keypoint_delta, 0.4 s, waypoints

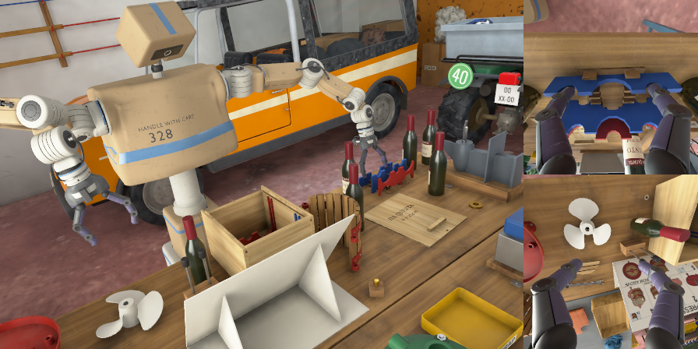R -420 439 746, 21 98 6, 89 -21 39, 86, tips 0 -51 146, 0 51 147. L 377 680 1384, 15 96 -22, 82 0 57, 112, tips 0 65 146, 0 -64 147. Base. Camera 730, -6 42 91, 99 14 0

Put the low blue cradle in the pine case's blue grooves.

R500500500496501498504499502t500500500i500500500 L500500500489499492512500508t500492500i500508500 B500500500
